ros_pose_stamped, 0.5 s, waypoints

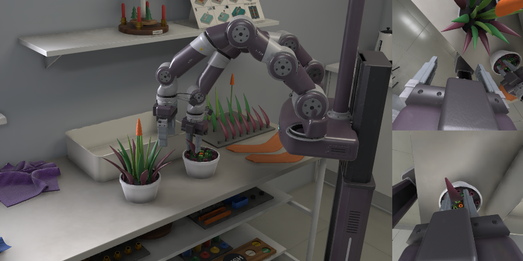R 477 8 143, 3 0 -100, 96 -27 3, 28. L 523 238 283, 0 0 -100, 0 -100 0, 94. Base. Camera 143 1649 922, 18 -90 -39, -98 -20 2
right_pose: {position: {x: 0.4770, y: 0.0083, z: 0.1432}, orientation: {x: 0.798, y: 0.602, z: 0.012, w: 0.009}}
right_gripper: {position: 0.0282}
left_pose: {position: {x: 0.5232, y: 0.2383, z: 0.2833}, orientation: {x: 1.000, y: 0.000, z: -0.001, w: 0.000}}
left_gripper: {position: 0.0940}
base: {forward: 0.0000, left: 0.0000, turn_left: 0.000}

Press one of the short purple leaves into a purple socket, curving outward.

right_pose: {position: {x: 0.4775, y: 0.0074, z: 0.1231}, orientation: {x: 0.803, y: 0.595, z: 0.015, w: 0.008}}
right_gripper: {position: 0.0000}
left_pose: {position: {x: 0.5232, y: 0.2382, z: 0.2833}, orientation: {x: 1.000, y: 0.000, z: -0.001, w: -0.001}}
base: {forward: -0.0002, left: -0.0001, turn_left: 0.000}
